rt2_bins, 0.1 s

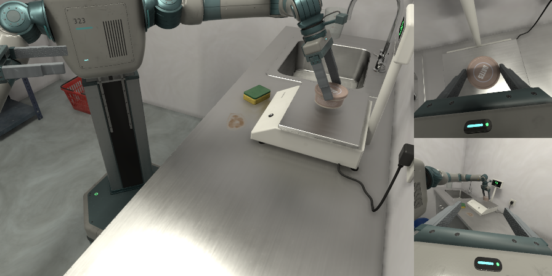R 441 -101 1254, 1 100 -7, 99 0 10, 128. L 531 642 1086, 37 31 -87, 66 -75 2, 98. Camera 1230 5 1571, -75 25 -62, 32 95 0

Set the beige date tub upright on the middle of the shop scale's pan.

0 128 128 128 128 128 128 0 129 128 123 128 128 128 80
